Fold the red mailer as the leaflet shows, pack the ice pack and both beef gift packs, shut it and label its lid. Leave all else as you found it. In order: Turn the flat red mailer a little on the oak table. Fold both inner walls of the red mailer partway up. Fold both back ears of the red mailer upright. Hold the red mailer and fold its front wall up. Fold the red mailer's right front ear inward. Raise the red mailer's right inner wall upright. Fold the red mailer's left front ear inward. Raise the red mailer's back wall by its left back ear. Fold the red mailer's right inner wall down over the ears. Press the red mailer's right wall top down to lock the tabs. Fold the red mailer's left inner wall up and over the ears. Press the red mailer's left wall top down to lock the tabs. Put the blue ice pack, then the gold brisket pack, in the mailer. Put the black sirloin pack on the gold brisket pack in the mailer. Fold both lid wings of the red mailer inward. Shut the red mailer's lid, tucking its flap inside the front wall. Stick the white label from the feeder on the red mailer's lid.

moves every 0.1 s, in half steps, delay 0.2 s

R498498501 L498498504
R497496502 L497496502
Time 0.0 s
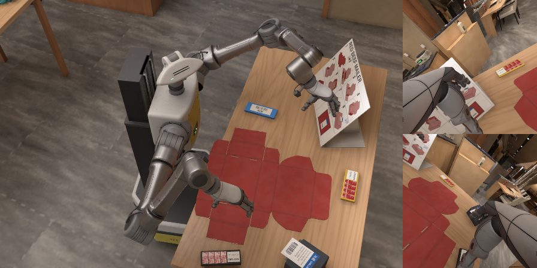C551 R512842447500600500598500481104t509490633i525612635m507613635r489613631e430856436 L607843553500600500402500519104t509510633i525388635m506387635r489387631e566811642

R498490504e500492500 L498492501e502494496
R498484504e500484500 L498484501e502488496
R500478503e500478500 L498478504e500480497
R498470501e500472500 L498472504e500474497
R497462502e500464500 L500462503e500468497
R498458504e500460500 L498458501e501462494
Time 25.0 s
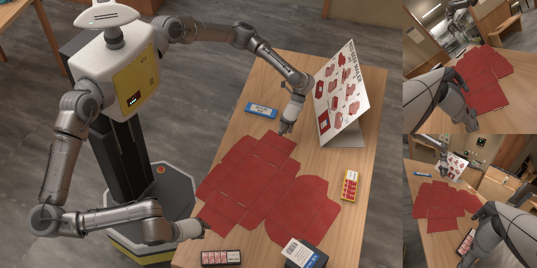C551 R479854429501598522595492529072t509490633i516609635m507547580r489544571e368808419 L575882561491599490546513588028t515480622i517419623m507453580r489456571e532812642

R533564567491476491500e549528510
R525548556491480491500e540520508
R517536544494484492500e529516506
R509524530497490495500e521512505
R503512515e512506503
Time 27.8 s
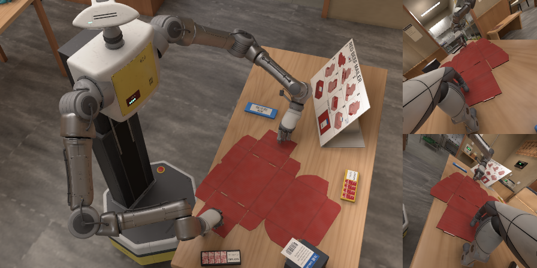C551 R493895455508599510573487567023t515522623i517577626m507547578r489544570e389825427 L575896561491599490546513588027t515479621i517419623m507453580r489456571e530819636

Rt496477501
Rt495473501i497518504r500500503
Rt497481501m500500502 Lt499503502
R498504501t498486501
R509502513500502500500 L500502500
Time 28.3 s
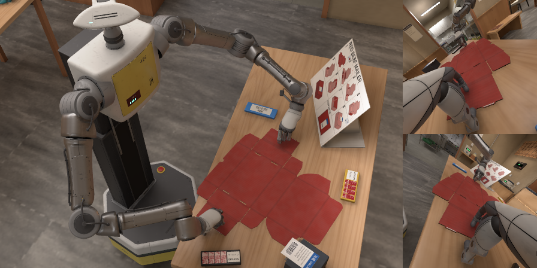C551 R494896456509599511573486567025t515522620i517580623m507547579r489544571e389825427 L575896561492599490546513588027t515479621i517419623m507453580r489456571e530819637

R516500523t499492502 L502500499498502501500t499504502
R515502524t499497503 L501500494t499504502
R511504519t500504503 L497500490t499504502
R509504516t501508503 L493500487
R509502516t501510502 L491498487e503498498
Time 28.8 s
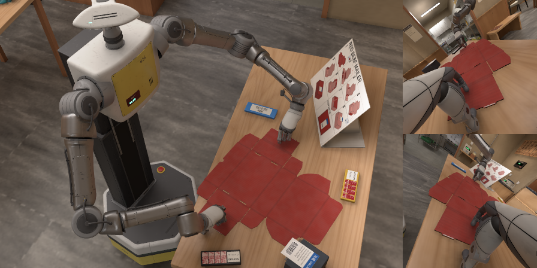C551 R496895459508599510574487566041t513507621i516581623m507547580r489544571e391827428 L576895560491599490547513587028t515480622i517419623m507453580r489456571e531819636

R507488513t502511502 L492484489e505490504
R504470509t501510501 L494468492t500498501
R504460509t502511500 L491458491t501495500
R504458512t502511499 L486460490t502492499
R506462515t502513498 L486462488t502489498
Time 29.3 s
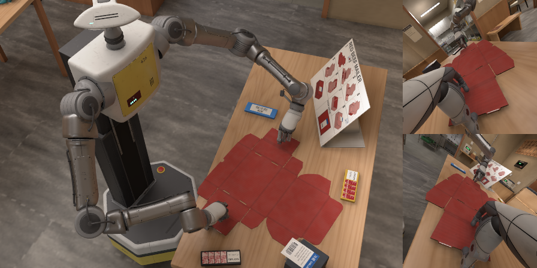C551 R499892461508599510574487566035t513513624i516581623m507547580r489544571e393827428 L575892558491599490547513587036t513487624i517419623m507453580r489456571e532817637

R511466519t503514498 L486466483t503487498
R515470521t503515497 L482470478t503485497
R517472524t503516497 L480474475t503484497
R520478528t503517497 L477478472t503483497
R522484531t503516497 L473484470t503483498
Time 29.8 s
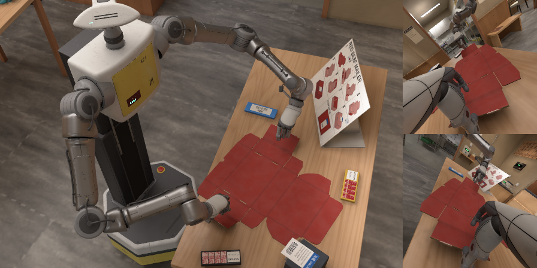C551 R501883464509599510574487566034t514514624i516581623m507547580r489544571e394824427 L572883555492599490547513587036t513488623i517419623m507453580r489456571e532814640

R523492533 L472494468t503484499
R524502537 L471504467
R524512537t500503502 L470512465t501496501
R525518539 L470518465t500502503
R523522535t499495504 L471520467t499507504
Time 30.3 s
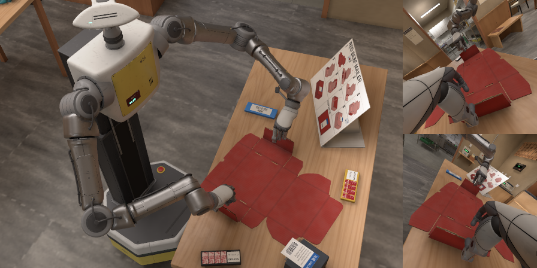C551 R506878472509599510574487566017t517530618i516581623m507547580r489544571e400826428 L567878548491599490547513587017t517469619i517419623m507453580r489456571e533813640

R516520526t498491504 L480516475t498511505
R495504496t498490503 L502504503t498512504
R472490468t499493501 L522490534t499509502
R459494456t499494501 L529494548t499507500e504482512
R459506456 L531506547
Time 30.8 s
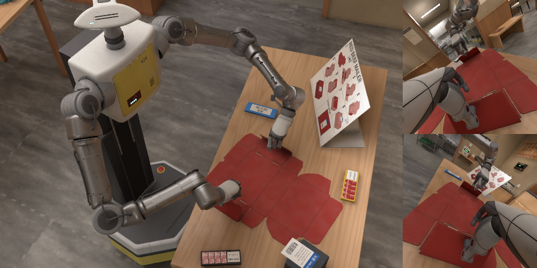C551 R511882477508599511574487566022t516525622i516581623m507547580r489544571e405829432 L563882542491599490547513587024t515476623i517419623m507453580r489456571e532817637

R465520458t500497500 L532520541
R473526463t500499500 L527526535t500499499
R482518478t500501500 L516516518t501497499
Rt500501500
hold
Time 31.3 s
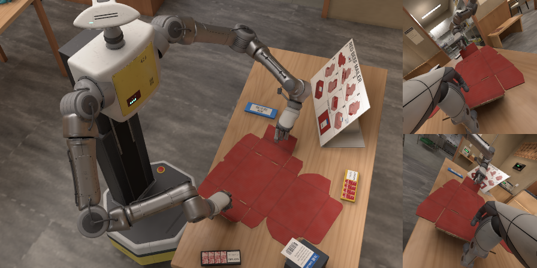C551 R502885466509599511574486566029t514519622i516581623m507547580r489544571e395826428 L571885554491599489547514587031t514483623i517419623m507453580r489456571e532815639

hold
hold
L498498501
L497498500
L496498498
hold
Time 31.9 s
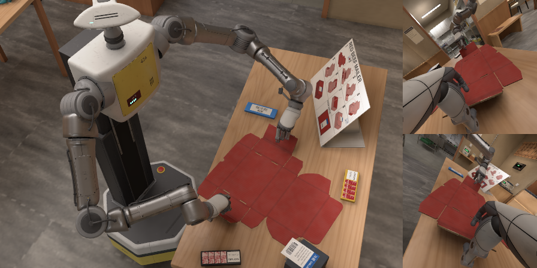C551 R501885465509599511574486566028t515520622i516581623m507547580r489544571e394825428 L572885554491599489547514587028t515480622i517419623m507453580r489456571e532815639

hold
R504498495 L504496495
R527490473 L532490480
R552482448 L562482463
R563480437 L578480454
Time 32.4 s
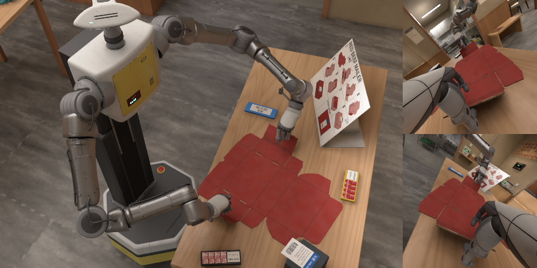C551 R502885464509599511574486566028t515520622i516581623m507547580r489544571e395825428 L573885553491599489547514587028t515480622i517419623m507453580r489456571e532815638

R561482441 L575482454
R553488460 L554488459500500497500
R543498481 L530498463
R538514502 L506514464
R534528517 L489526461
